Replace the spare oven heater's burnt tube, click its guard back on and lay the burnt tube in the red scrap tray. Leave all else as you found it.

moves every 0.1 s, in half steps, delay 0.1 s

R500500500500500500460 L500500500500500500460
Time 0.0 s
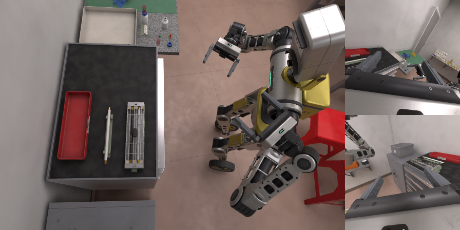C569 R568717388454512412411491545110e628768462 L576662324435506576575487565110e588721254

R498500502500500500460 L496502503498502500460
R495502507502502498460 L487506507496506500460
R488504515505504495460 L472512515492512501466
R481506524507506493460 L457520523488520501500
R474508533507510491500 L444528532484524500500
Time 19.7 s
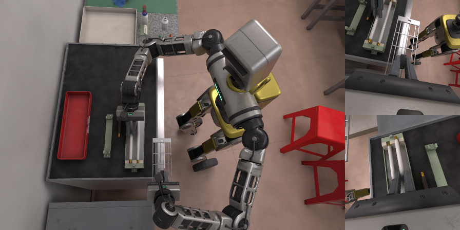C569 R480754322502577436400500497011e497737423 L513736280498577564600500503013e579725238

R500504500500500500497
R500510500500500500497
R500516500500500500497
R498516500500500500497
R498514500500500500497
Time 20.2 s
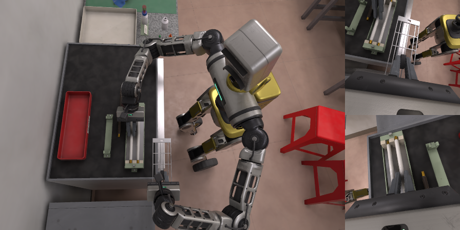C569 R480757322502577436400500497011e497738424 L513736280498577564600500503013e579725238

R500512500
hold
hold
hold
R500500500500500500510
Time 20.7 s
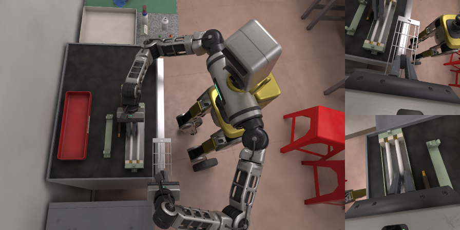C569 R480759322502576435400500497011e498739424 L513736280498577564600500503013e579725238

hold
hold
hold
R502494502
R501486508
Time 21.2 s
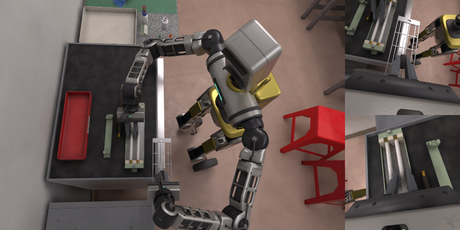C569 R480759322502576435400500497021e498739424 L513736280498577564600500503013e579725238

R498468518 L497500506
R497450528 L490502517
R493446543502500502500 L477504538
R480460564503500506500 L463506560
R470478581503500508500e513490560 L451508577
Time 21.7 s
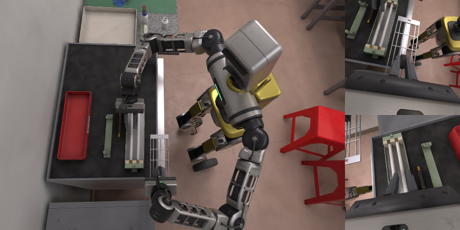C569 R478747333500577436400497497021e497734432 L508737288498577564600500503013e573727241

R465492590503500510500 L446510584
R463500592503500510507 L443510588
R463502592503500510500 L443512590
R464502586503500510500 L443512590
R466504579505500511500 L443510590500498502500
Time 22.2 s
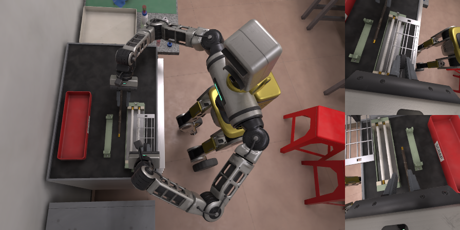C569 R467746358492578438401487497028e504731450 L493740312499577564600500502013e554729253

R474502563503500508500 L450518579
R483500542502500504500 L463532560
R489500521502500502500 L476538535
L488534513
R500500500 L498522502
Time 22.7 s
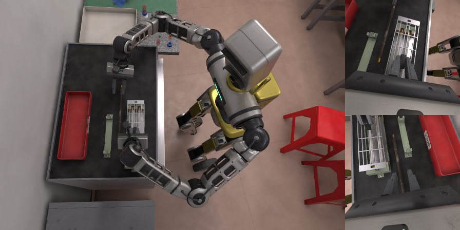C569 R463747368488579439402483497028e508729457 L484747326498577564600500503013e546731262

L502510500
hold
hold
L500498498
hold
hold
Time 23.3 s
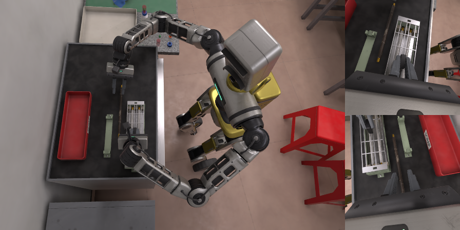C569 R463747368488579440401483497028e508729457 L484750326497577564600501503013e546733262

L500498500
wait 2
L500504500500502500500
L500510500
L500514502
L500514500
